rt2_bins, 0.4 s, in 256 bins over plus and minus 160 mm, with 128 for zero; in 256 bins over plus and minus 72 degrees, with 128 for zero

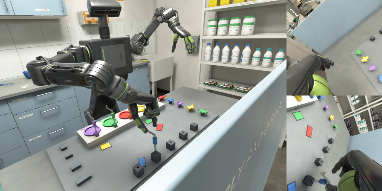R 644 -226 136, 44 1 -90, -1 100 1, 15, tips 15 26 125, 15 67 125, 6 44 74, -10 40 66, -22 39 59. L 415 258 300, 0 0 -100, -100 0 0, 96, tips 15 12 123, 21 -106 124, 4 -106 125, -13 -107 122, -28 -104 102. Base. Camera 961 -511 423, -70 59 -39, 66 75 -6

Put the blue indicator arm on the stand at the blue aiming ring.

0 135 128 117 128 130 128 216 128 128 128 128 128 128 128 128 128 128 128 128 128 128 128 128 128 128 128 128 128 0 128 128 128 128 128 128 128 128 128 128 128 128 128 128 128 128 128 128
